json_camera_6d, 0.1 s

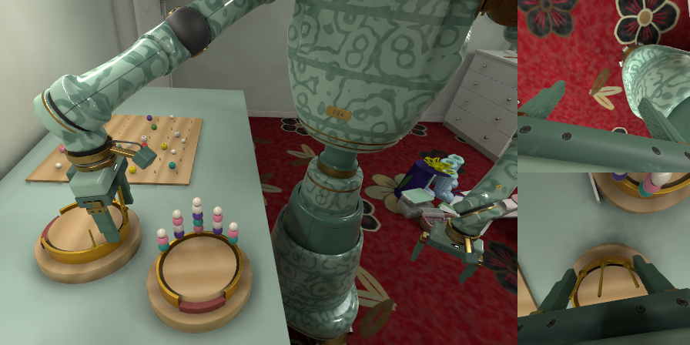R -253 79 533, 2 80 59, 11 59 -80, 85. L 489 256 798, -7 81 58, -85 -36 39, 110. Base. Camera 1282, 8 -81 -57
{"right": {"position": [-0.253, 0.079, 0.533], "rotation": [0.993, -0.085, 0.077, 0.113, 0.589, -0.801], "gripper": 0.085}, "left": {"position": [0.489, 0.256, 0.798], "rotation": [-0.526, 0.459, -0.716, -0.847, -0.355, 0.395], "gripper": 0.110}, "base": [0.000, 0.000, 0.000]}

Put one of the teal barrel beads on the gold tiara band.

{"right": {"position": [-0.252, 0.065, 0.522], "rotation": [0.993, -0.085, 0.077, 0.113, 0.588, -0.801], "gripper": 0.085}, "left": {"position": [0.489, 0.256, 0.798], "rotation": [-0.526, 0.459, -0.716, -0.847, -0.355, 0.395], "gripper": 0.110}, "base": [0.000, 0.000, 0.000]}
